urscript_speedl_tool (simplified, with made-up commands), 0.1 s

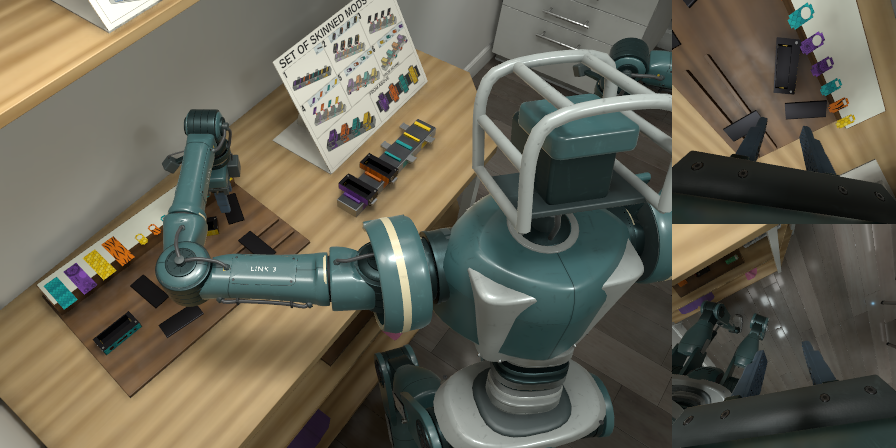R 482 872 834, 0 100 0, 76 0 65, 50. L -265 970 801, 0 100 1, -6 -1 100, 46. Base. Camera 1876, -2 80 60, 100 3 0

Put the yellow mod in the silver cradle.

right: speedl(in_tool([0.000, 0.000, 0.000, 0.00, 0.00, 0.00]), a=5)
right: rq_move(140)
left: speedl(in_tool([0.163, -0.021, 0.056, 0.01, -0.02, -0.38]), a=5)
left: rq_move(148)
set_base([0.000, 0.000, 0.00])
